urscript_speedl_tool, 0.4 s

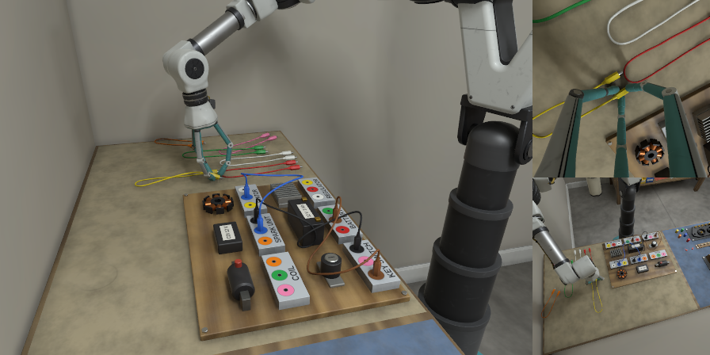R -141 471 971, 14 99 4, 72 -8 -69, 13, tips 0 -11 200, 16 7 197, -10 6 200. Base. Camera 474, 0 44 90, 100 0 0

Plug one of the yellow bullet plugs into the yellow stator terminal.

speedl(in_tool([0.000, 0.001, -0.060, 0.00, 0.00, 0.00]), a=5)
rq_move(239)
set_thumb([0.000, -0.008, -0.001])
set_index([0.000, 0.000, 0.000])
set_middle([-0.010, 0.006, 0.002])
set_base([0.000, 0.000, 0.000])
